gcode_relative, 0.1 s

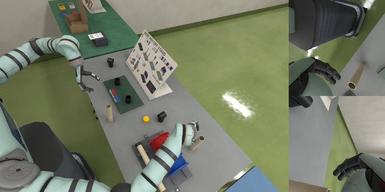R 694 -472 170, 33 -50 -80, 85 53 1, 47, tips 13 10 104, 18 69 105, 4 69 105. L 458 18 252, 59 -56 -59, 77 15 62, 47, tips 13 -10 104, 18 -69 105, 4 -70 105. Base. Camera 260 -496 833, 47 41 -78, 74 -66 9

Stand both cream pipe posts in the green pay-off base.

T1 G91 G1 X0.5 Y-0.2 Z-1.0 A0.0 B0.0 C0.0 S46.7
T2 G91 G1 X-0.7 Y-4.9 Z-7.1 A-0.6 B3.4 C2.5 S47.4
